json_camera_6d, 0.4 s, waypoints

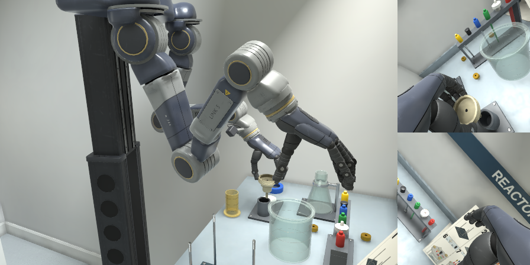R 206 82 574, 4 96 27, 98 2 -19, 96, tips 15 -12 123, 21 106 124, 4 106 125, -13 107 122, -28 104 102. L 217 144 988, 4 96 27, -89 -9 44, 49, tips 15 -16 124, 21 -79 125, 4 -80 125, -12 -74 122, -28 -76 109. Base. Camera 555, -4 -96 -28
{"right": {"position": [0.206, 0.082, 0.574], "rotation": [0.183, -0.276, 0.943, 0.982, 0.016, -0.186], "gripper": 0.096, "thumb": [0.015, -0.012, 0.123], "index": [0.021, 0.106, 0.124], "middle": [0.004, 0.106, 0.125], "ring": [-0.013, 0.107, 0.122], "little": [-0.028, 0.104, 0.102]}, "left": {"position": [0.217, 0.144, 0.988], "rotation": [-0.446, 0.261, -0.856, -0.894, -0.090, 0.438], "gripper": 0.049, "thumb": [0.015, -0.016, 0.124], "index": [0.021, -0.079, 0.125], "middle": [0.004, -0.080, 0.125], "ring": [-0.012, -0.074, 0.122], "little": [-0.028, -0.076, 0.109]}, "base": [0.000, 0.000, 0.000]}

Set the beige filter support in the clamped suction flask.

{"right": {"position": [0.207, 0.083, 0.574], "rotation": [0.183, -0.276, 0.944, 0.982, 0.016, -0.186], "gripper": 0.096, "thumb": [0.015, -0.012, 0.123], "index": [0.021, 0.106, 0.124], "middle": [0.004, 0.106, 0.125], "ring": [-0.013, 0.107, 0.122], "little": [-0.028, 0.104, 0.102]}, "left": {"position": [0.290, 0.088, 0.980], "rotation": [-0.447, 0.260, -0.856, -0.894, -0.092, 0.439], "gripper": 0.034, "thumb": [0.017, -0.036, 0.120], "index": [0.020, -0.065, 0.123], "middle": [0.004, -0.073, 0.124], "ring": [-0.012, -0.074, 0.122], "little": [-0.028, -0.076, 0.109]}, "base": [0.000, 0.000, 0.000]}
